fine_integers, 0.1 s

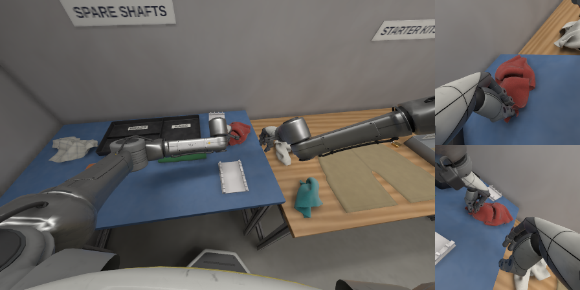R 622 -183 93, 0 0 -100, 98 21 0, 26, tips 15 30 134, 25 72 135, 7 72 135, -12 72 132. L 709 6 18, 3 0 -100, -98 20 -3, 0, tips 17 -42 135, 25 -54 136, 8 -54 135, -11 -52 132. Base. Head 5 48. Camera 135 6 629, 66 6 -75, 9 -100 0
62240,-18275,9257,-19793,-24386,-56,2640,1510,2955,13413,2454,7210,13491,661,7221,13518,-1157,7198,13158,70897,563,1782,-19670,24179,-377,0,1704,-4208,13525,2542,-5445,13584,775,-5430,13463,-1118,-5185,13169,0,0,0,873,8381

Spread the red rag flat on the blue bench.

62242,-18266,9245,-19789,-24384,-54,2624,1542,2908,13423,2460,7239,13483,655,7220,13531,-1155,7204,13155,70904,576,1878,-19701,24155,-384,41,2279,-8510,11185,1899,-3119,12395,562,-4388,12870,-1119,-5233,13156,1,1,2,870,8381
